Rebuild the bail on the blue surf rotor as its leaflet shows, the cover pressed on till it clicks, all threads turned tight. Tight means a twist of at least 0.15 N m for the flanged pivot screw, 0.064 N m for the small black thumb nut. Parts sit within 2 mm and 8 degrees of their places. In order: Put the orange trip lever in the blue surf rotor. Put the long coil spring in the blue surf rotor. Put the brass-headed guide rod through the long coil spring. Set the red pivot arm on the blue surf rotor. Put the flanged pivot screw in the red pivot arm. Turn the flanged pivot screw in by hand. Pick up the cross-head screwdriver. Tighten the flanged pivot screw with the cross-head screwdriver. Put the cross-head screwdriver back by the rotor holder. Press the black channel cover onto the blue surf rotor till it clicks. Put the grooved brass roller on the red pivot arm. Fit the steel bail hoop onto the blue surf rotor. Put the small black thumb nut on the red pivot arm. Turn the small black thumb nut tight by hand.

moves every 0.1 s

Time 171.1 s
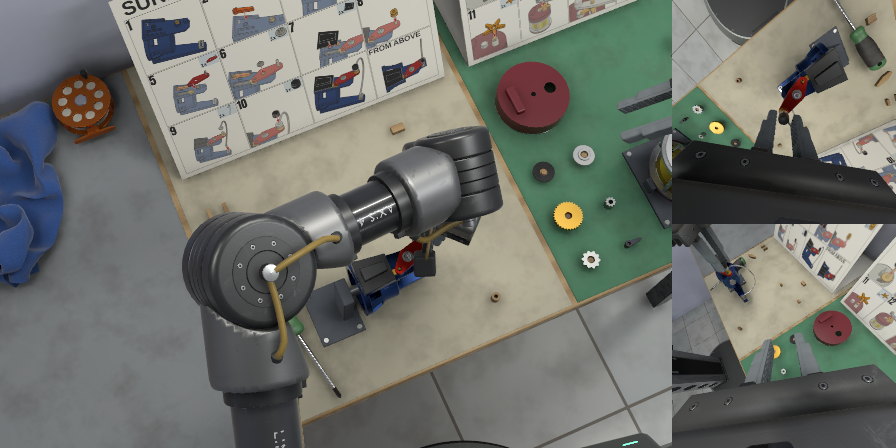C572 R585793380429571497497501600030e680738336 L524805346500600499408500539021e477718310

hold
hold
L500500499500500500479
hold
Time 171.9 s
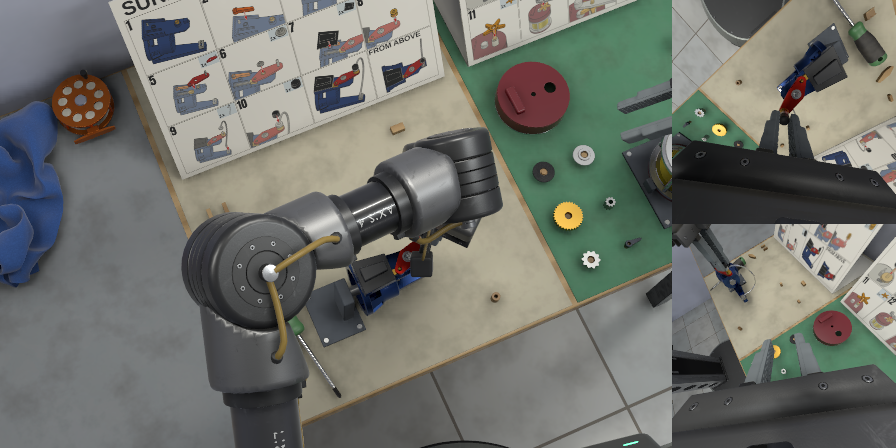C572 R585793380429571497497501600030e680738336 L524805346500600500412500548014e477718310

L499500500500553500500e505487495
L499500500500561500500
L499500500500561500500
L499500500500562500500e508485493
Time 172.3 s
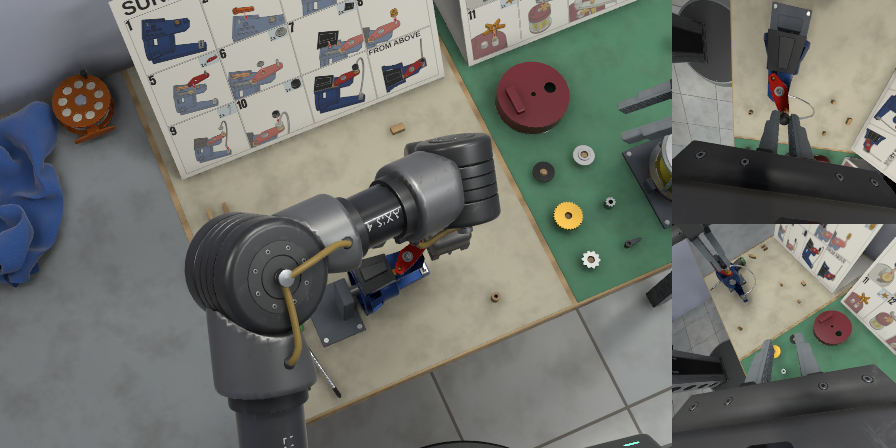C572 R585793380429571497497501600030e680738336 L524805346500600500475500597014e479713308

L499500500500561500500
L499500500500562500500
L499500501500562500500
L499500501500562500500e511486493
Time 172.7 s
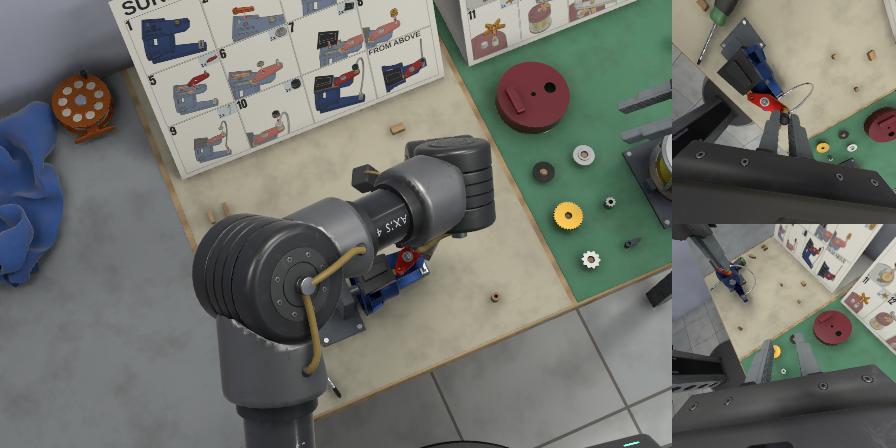C572 R585793380429571497497501600030e680738336 L524805346500600500555500583014e482708306

L499500501500561500500
L499500501500561500500e508491495
L499500501500562500500
L499500501500562500500e501499499
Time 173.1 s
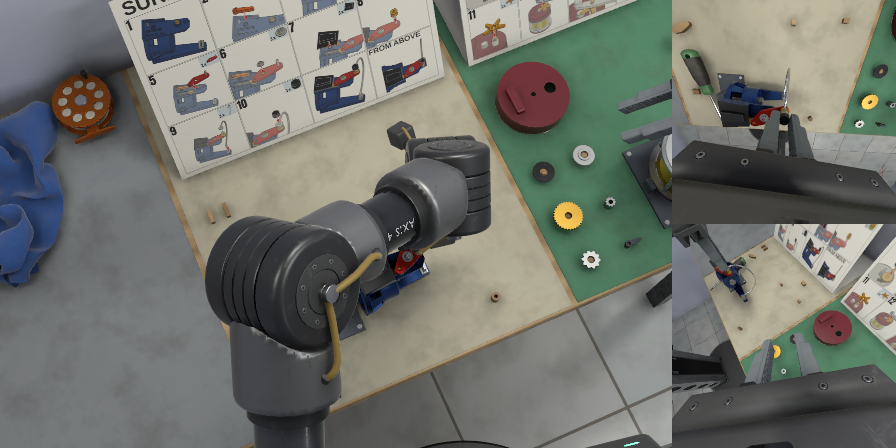C572 R585793380429571497497501600030e680738336 L524805346500600499599500515014e485704304

L499500501501560500500e499501500
L499500501501561499500e499500500
L499500501500562499500e500500500
L499500501500561500500e501499500
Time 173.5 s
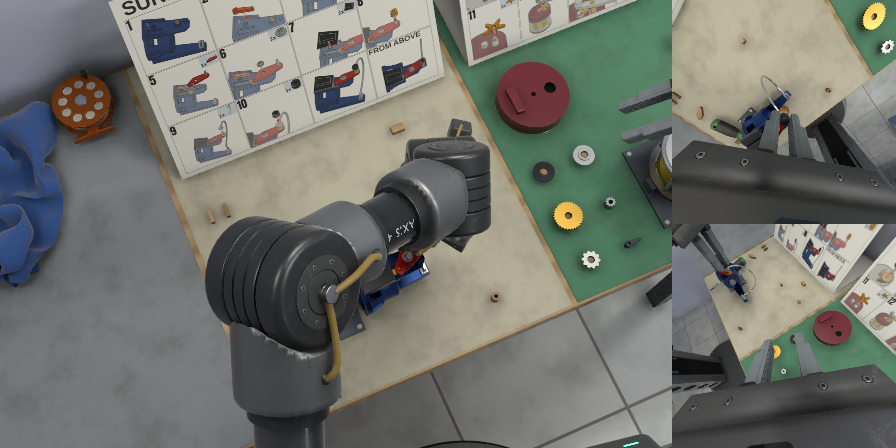C572 R585793380429571498497501600030e680738336 L524805346500600499577500437014e486704304

L499500501500561500500e499500500
L500500501500561499500e498502501
L500500501500561499500e499501500
L500500501500561499500e499500500
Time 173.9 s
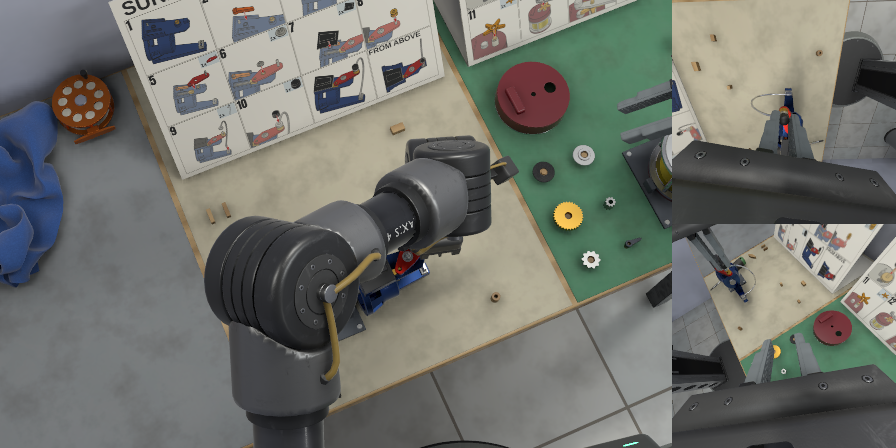C572 R585793380429571497497501600030e680738336 L524805346500600499506499400014e485704304

L500500501500549500500
L499500500500528500500
hold
L500500500
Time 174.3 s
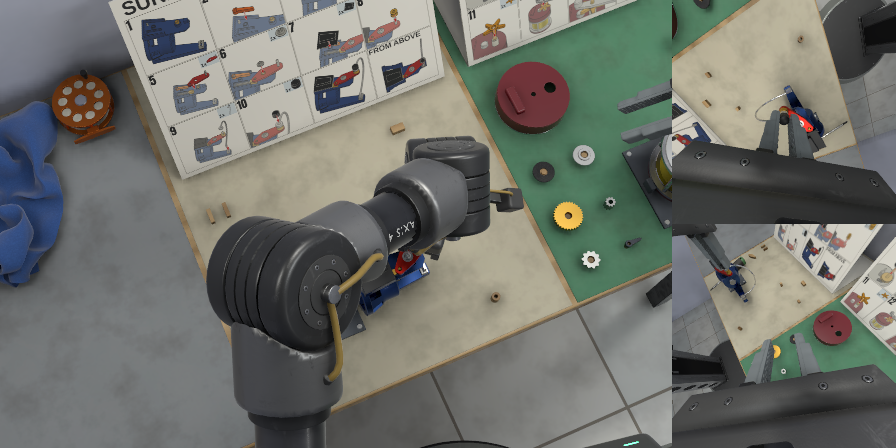C572 R585793380429571497497501600030e680738336 L524805346500600499472500404014e486703304

hold
L500500500500504500500
L500500500500522500500e497504502
L500500500500539500500
L500500500500533500500
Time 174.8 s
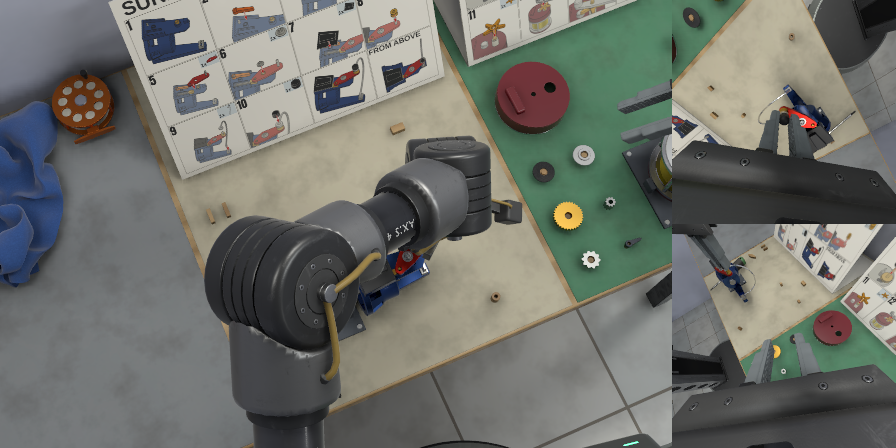C572 R585793380429571497497501600030e680738336 L524805346500600500448500414014e485704304

L500500500500516500500
hold
hold
L500500500500522500500
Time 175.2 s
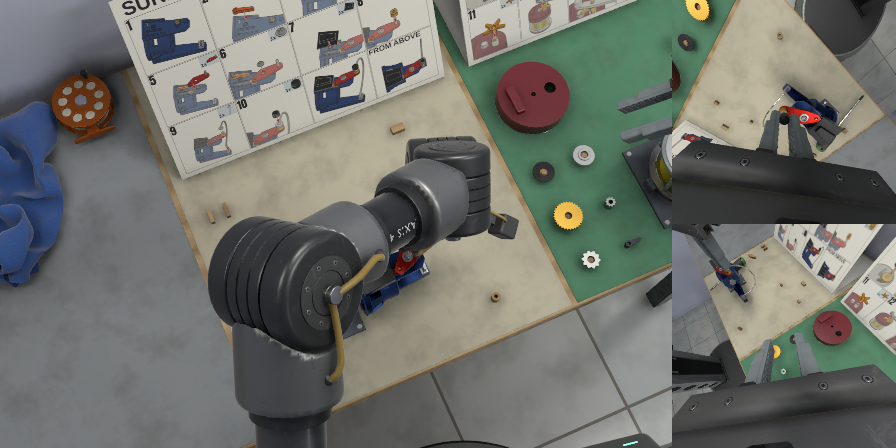C572 R585793380429571497497501600030e680738336 L524805346500600500437500422014e486703303

L500500500500540500500
L500500500500535500500
L500500499500515500500
hold
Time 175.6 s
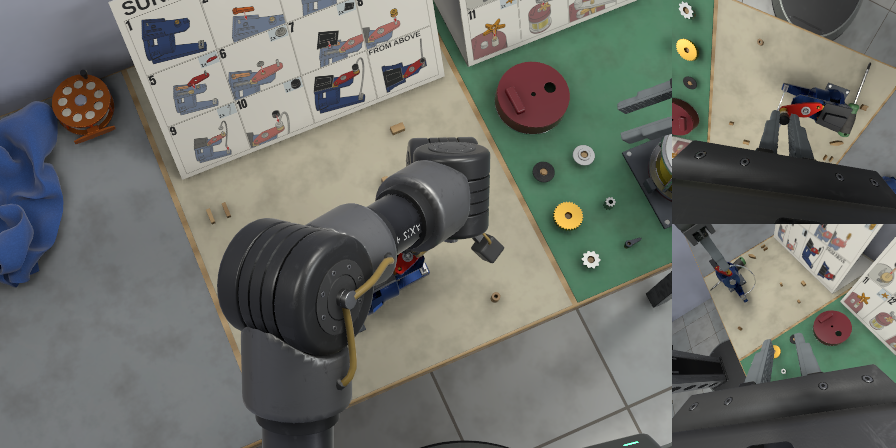C572 R585793380429571497497501600030e680738336 L524805346500600500412500452014e488701302

hold
hold
L500500500500510500500
L500500500499519500500
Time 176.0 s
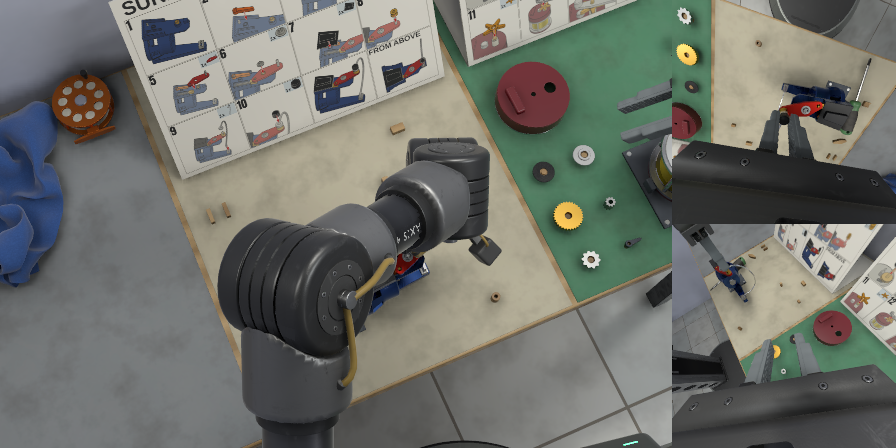C572 R585793380429571497497501600030e680738336 L524805346500600500409500459014e489701302

L500500500500517500500
L499500500500508500500
hold
hold
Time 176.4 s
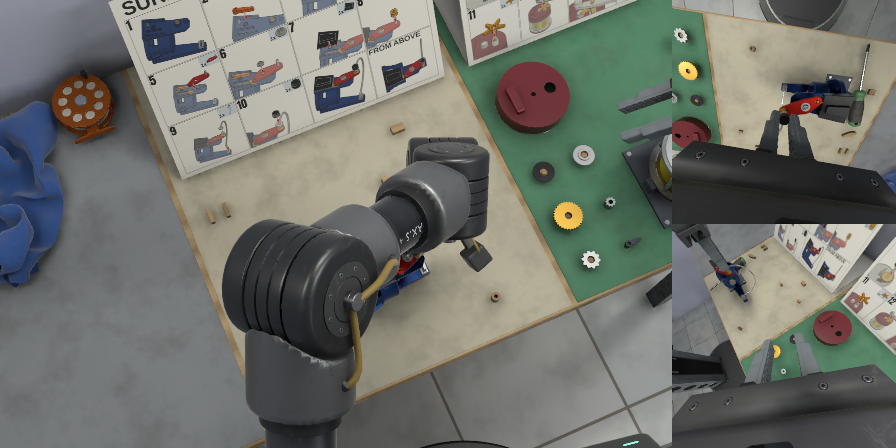C572 R585793380429571497497501600030e680738336 L524805346500600500405500469014e489701302

L499500500500500500510
L499500500500500500509
hold
hold
hold
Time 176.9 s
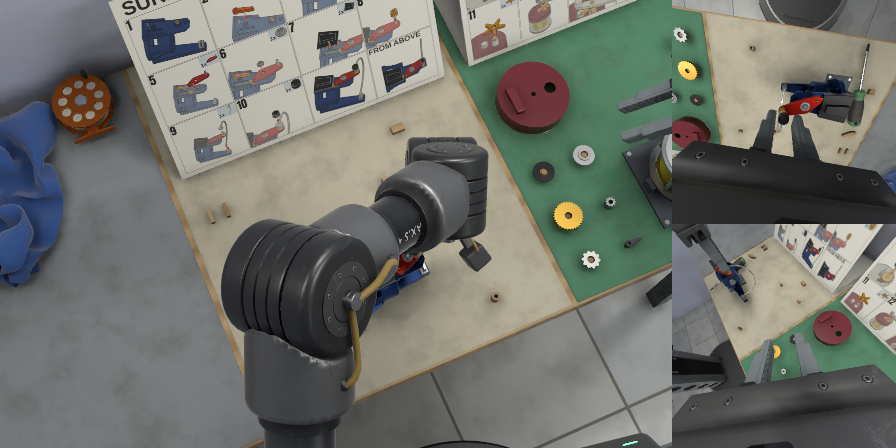C572 R585793380429571497497501600030e680738336 L524805346500600500405500469023e489701302

L500497499
L500494499
L500490500
L499487499
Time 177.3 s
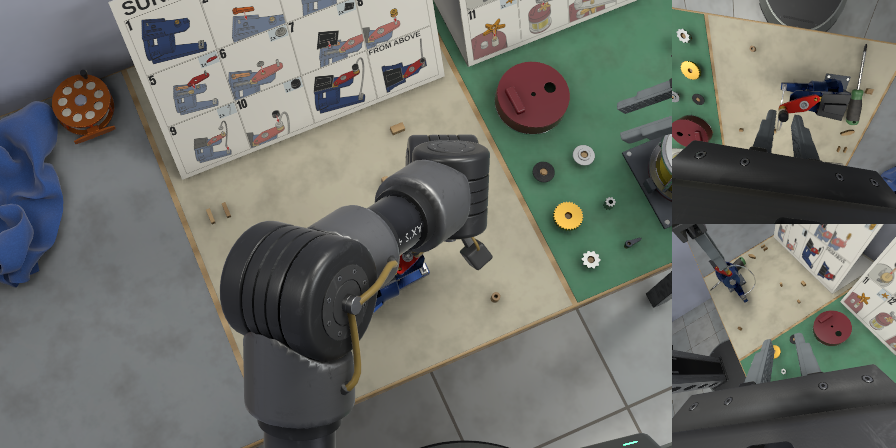C572 R585793380429571497497501600030e680738336 L524802346500600500405500469023e489699301

L490482492
L480477484500500500517
L468473476
L461472472
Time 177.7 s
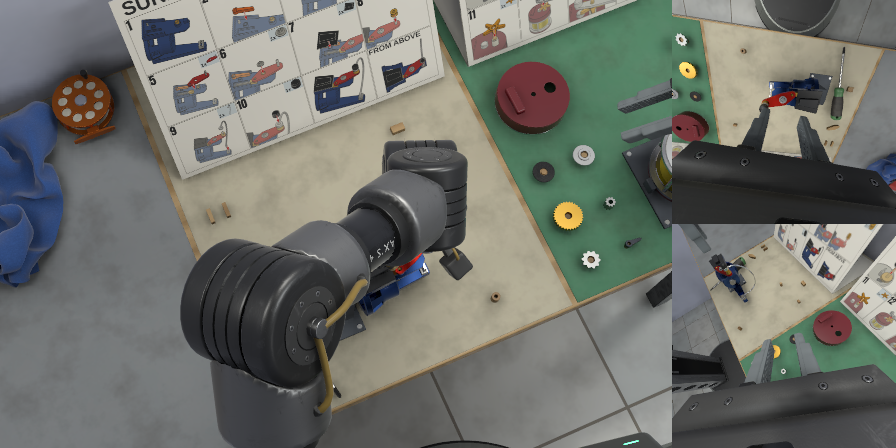C572 R585793380429571497497501600030e680738336 L515793340500600500405500469040e483692294

L457473470
L458476470
L463482475
L470487480
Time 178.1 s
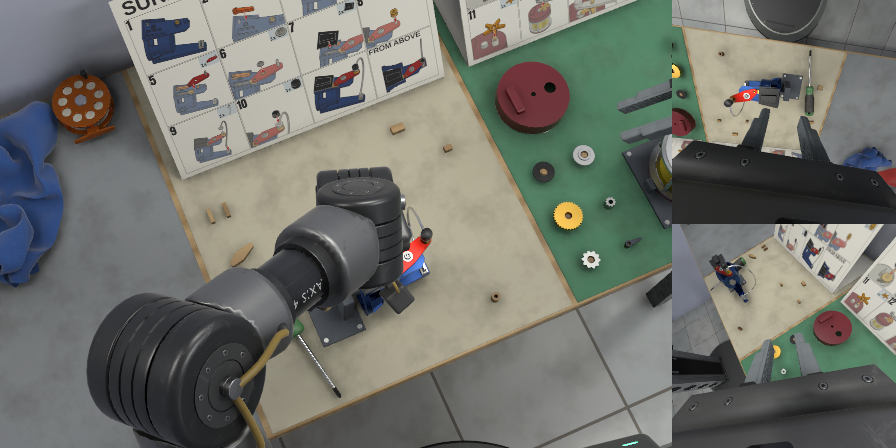C572 R585793380429571497497501600030e680738336 L500784329500600500405500469040e468683281

L482493489
hold
L499500500
hold
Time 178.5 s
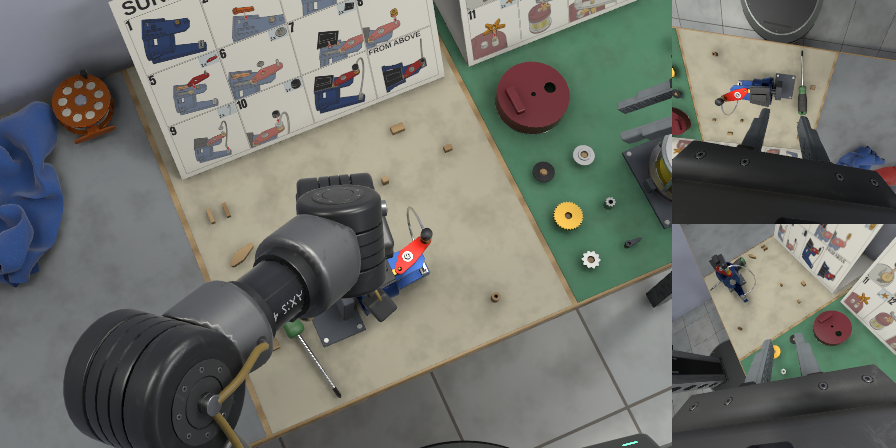C572 R585793380429571497497501600030e680738336 L496783327500600500405500469040e465682278

hold
hold
hold
hold
hold
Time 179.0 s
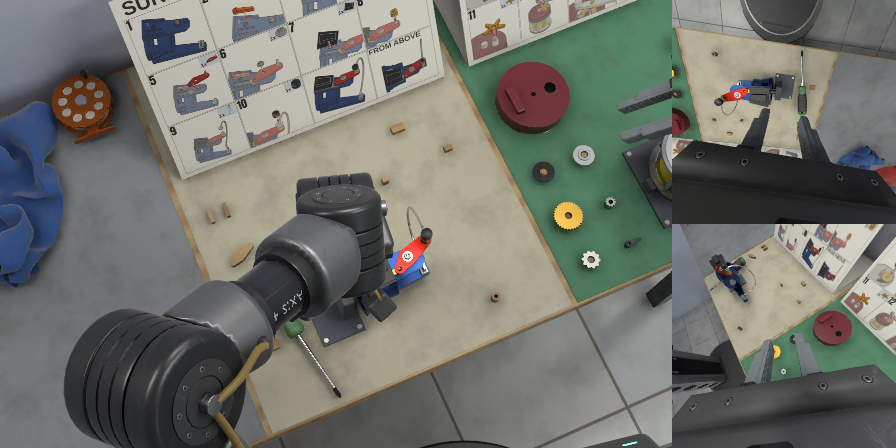C572 R585793380429571497497501600030e680738336 L496783327500600500405500469040e465682278

hold
hold
hold
hold
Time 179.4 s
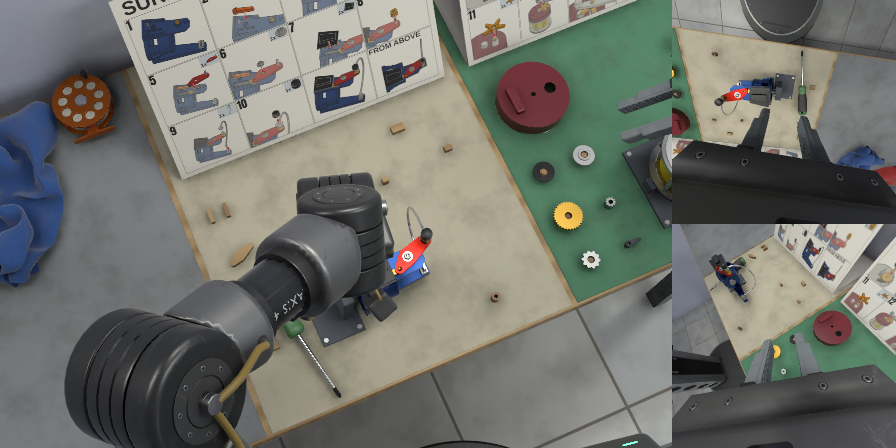C572 R585793380429571497497501600030e680738336 L496783327500600500405500469040e465682278

hold
hold
hold
hold
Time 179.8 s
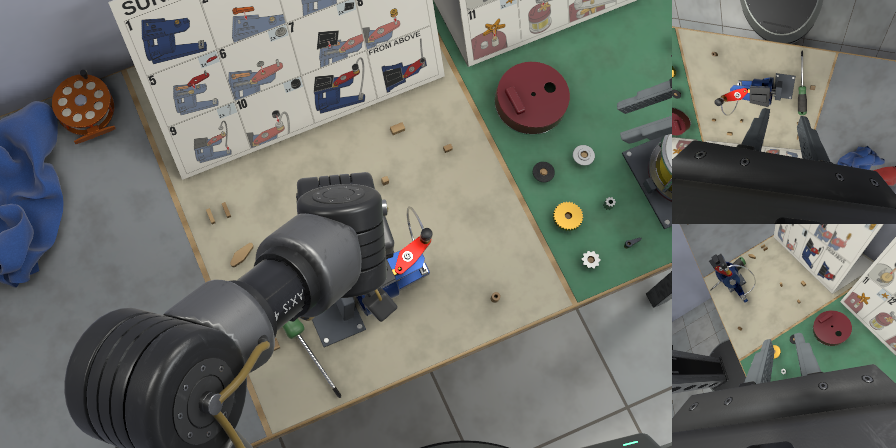C572 R585793380429571497497501600030e680738336 L496783327500600500405500469040e465682278

done
